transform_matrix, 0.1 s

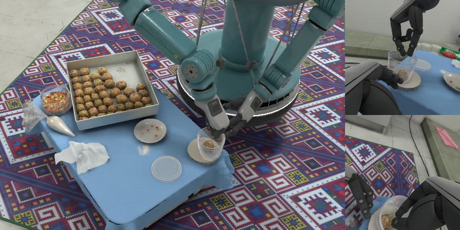R 420 -28 96, -24 -16 -96, 62 73 -28, 0, tips 15 39 124, 16 57 125, 6 44 71. L 318 -14 39, 12 -77 -63, -99 -16 0, 95, tips 15 8 124, 21 -102 125, 4 -102 126. Camera 1102 39 851, -67 -18 -72, -28 96 2
right matrix: -0.747 0.619 -0.242 0.420 0.660 0.734 -0.159 -0.028 0.079 -0.278 -0.957 0.096; gripper: 0.000; thumb: 0.015 0.039 0.124; index: 0.016 0.057 0.125; middle: 0.006 0.044 0.071
left matrix: 0.102 -0.988 0.118 0.318 -0.622 -0.155 -0.768 -0.014 0.777 0.005 -0.630 0.039; gripper: 0.095; thumb: 0.015 0.008 0.124; index: 0.021 -0.102 0.125; middle: 0.004 -0.102 0.126

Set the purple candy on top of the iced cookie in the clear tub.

right matrix: -0.748 0.620 -0.239 0.418 0.659 0.736 -0.153 -0.029 0.081 -0.272 -0.959 0.087; thumb: 0.015 0.040 0.123; index: 0.016 0.055 0.125
left matrix: 0.102 -0.988 0.117 0.318 -0.622 -0.155 -0.768 -0.014 0.777 0.005 -0.630 0.039; thumb: 0.015 0.008 0.125; index: 0.022 -0.102 0.126; middle: 0.004 -0.101 0.125
